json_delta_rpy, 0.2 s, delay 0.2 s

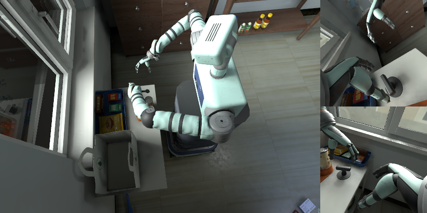R 361 -328 111, 8 50 -86, 99 -15 0, 75, tips 12 -4 105, 18 83 106, 3 83 106. L 439 -188 96, 0 0 -100, -30 95 0, 75, tips 13 5 105, 18 -83 105, 3 -83 105. Base. Camera 341 417 1277, -5 -37 -93, -99 13 0

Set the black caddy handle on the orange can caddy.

{"right": {"grip": 0.94}, "left": {"position": {"x": -1.0, "y": 0.4, "z": -13.6}, "rotation": {"roll": 0.0, "pitch": -0.4, "yaw": -1.3}}}
